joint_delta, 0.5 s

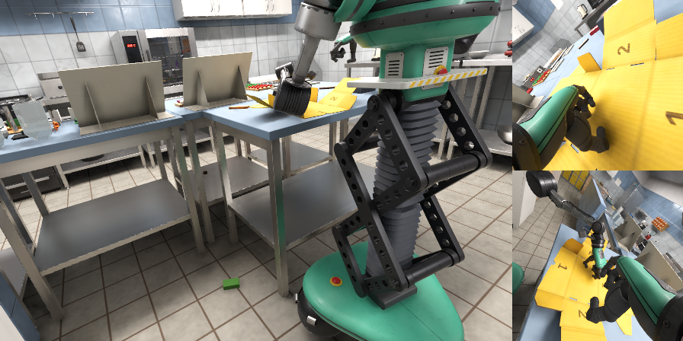R joints 35 49 -26 110 92 -76 -42, 438 -143 1039, 6 17 -98, 19 97 18, 27, tips 16 18 106, 16 76 108, 6 44 74, -10 40 66, -21 39 60. L joints 21 13 -26 93 35 -61 -21, 514 29 863, 10 -11 -99, -69 70 -15, 27, tips 16 -17 107, 16 -76 107, 6 -44 74, -10 -40 66, -21 -39 60. Torso joints 332. Base. Camera -558 660 1117, 86 -32 -40, -38 -92 -9

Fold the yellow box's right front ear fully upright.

R347552501528473596428501t501499500i500500500m500500500r500500500l500500500 L498500500497501505498501t501501501i500500500m500500500r500500500l500500500 B500500500
